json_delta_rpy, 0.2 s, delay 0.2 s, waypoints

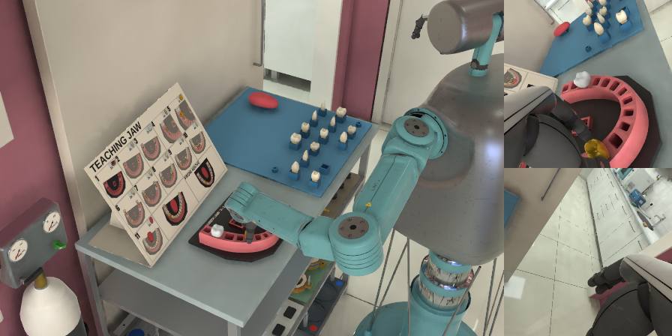R 400 -330 272, 0 0 -100, 98 -20 0, 96, tips 15 -12 123, 21 106 124, 4 106 125. L 307 487 62, 0 1 -100, -78 62 1, 10, tips 16 -28 124, 16 -61 126, 6 -44 66. Base. Camera -495 1203 1133, 58 -52 -63, -67 -75 1

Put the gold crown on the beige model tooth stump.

{"right": {"position": {"x": 0.4, "y": 0.5, "z": 0.6}}, "left": {"position": {"x": 0.3, "y": 0.6, "z": -0.7}, "grip": 0.00, "thumb": {"thumb_x": 0.0, "thumb_y": -3.5, "thumb_z": -0.5}, "index": {"index_x": 0.0, "index_y": 2.5, "index_z": -0.5}, "middle": {"middle_x": -0.1, "middle_y": 0.0, "middle_z": -0.2}}, "base": {"forward": 0.0, "left": -0.4, "turn_left": 0.0}}
